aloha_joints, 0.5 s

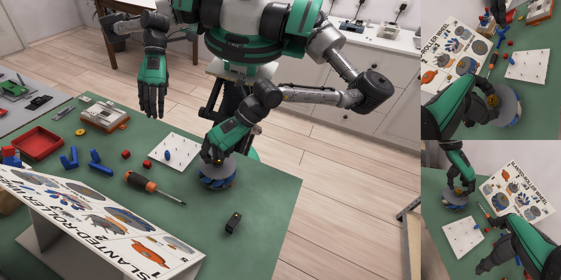R joints 73 54 -57 129 60 -82 43, 453 -102 987, 1 0 -100, 91 42 0, 96, tips 15 -12 123, 21 106 124, 4 106 125, -13 107 122, -28 104 102. L joints 69 53 -62 112 69 -64 9, 511 117 915, 0 1 -100, -71 70 1, 35, tips 15 -22 124, 24 -72 125, 6 -72 125, -10 -41 61, -21 -40 55. Torso joints 229. Base. Camera 935 265 1408, -66 -28 -69, -42 91 4
[1.200, 0.929, -1.076, 1.948, 1.211, -1.114, 0.154, 0.37, 0.015, -0.022, 0.124, 0.024, -0.072, 0.125, 0.006, -0.072, 0.125, -0.010, -0.041, 0.061, -0.021, -0.040, 0.055, 1.270, 0.942, -0.991, 2.257, 1.049, -1.424, 0.751, 1.00, 0.015, -0.012, 0.123, 0.021, 0.106, 0.124, 0.004, 0.106, 0.125, -0.013, 0.107, 0.122, -0.028, 0.104, 0.102, 0.229, 0.000, 0.000, 0.000]

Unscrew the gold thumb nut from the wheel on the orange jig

[1.303, 0.678, -1.069, 1.431, 1.814, -1.509, -1.189, 0.34, 0.015, -0.024, 0.124, 0.024, -0.070, 0.125, 0.006, -0.070, 0.125, -0.010, -0.041, 0.066, -0.021, -0.040, 0.060, 1.269, 0.944, -0.991, 2.257, 1.048, -1.422, 0.751, 1.00, 0.015, -0.012, 0.123, 0.021, 0.106, 0.124, 0.004, 0.106, 0.125, -0.013, 0.107, 0.122, -0.028, 0.104, 0.102, 0.230, 0.000, 0.000, 0.000]
